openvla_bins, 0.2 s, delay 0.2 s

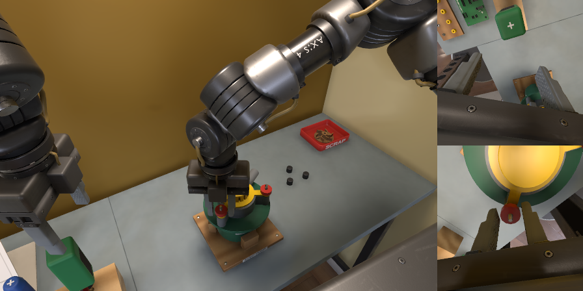R 4 131 578, 4 76 65, 100 1 -8, 31. L -219 110 409, 4 76 65, 3 -65 76, 74. Camera 1432, -4 -76 -65

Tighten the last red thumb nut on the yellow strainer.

128 128 128 124 61 71 72 128 128 128 128 128 128 172
